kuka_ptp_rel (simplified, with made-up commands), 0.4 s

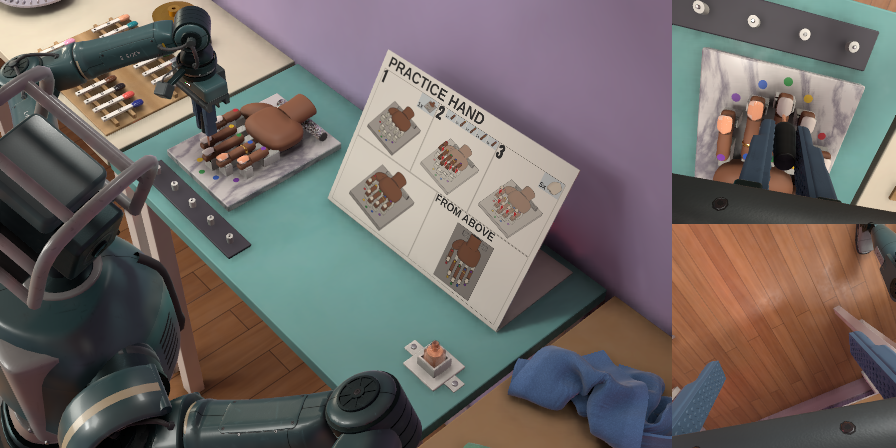R joints 117 28 68 110 65 90 38, 57 -589 950, 0 0 -100, 0 100 0, 110. L joints 93 89 -78 109 -85 105 -144, 352 457 900, -1 0 -100, -26 97 1, 18. Torso joints 249. Base. Camera 32 -912 2045, 27 65 -72, 91 -41 -3

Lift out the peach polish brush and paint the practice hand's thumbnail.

L: PTP_REL {A1 -0.18, A2 0.07, A3 -0.13, A4 0.01, A5 -0.10, A6 -0.30, A7 -0.08}
L: GRIP(7.8)
